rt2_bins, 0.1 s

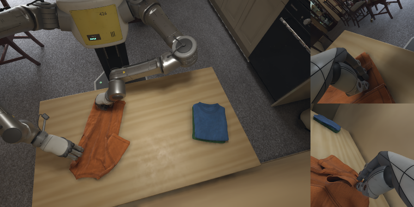R 709 -192 111, 16 23 -96, 55 79 28, 0, tips 18 47 132, 24 62 136, 6 59 135, -11 56 131. L 459 -53 18, 2 4 -100, 33 94 5, 3, tips 17 -41 134, 25 -60 136, 6 -60 135, -11 -61 131. Base. Camera 926 111 871, -44 11 -89, 23 97 0

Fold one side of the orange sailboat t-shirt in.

0 130 133 124 130 127 132 255 128 128 128 128 128 128 128 128 128 128 127 128 128 128 128 128 128 128 244 128 128 128 128 128 128 128 128 128 128 128 128 128 128 128
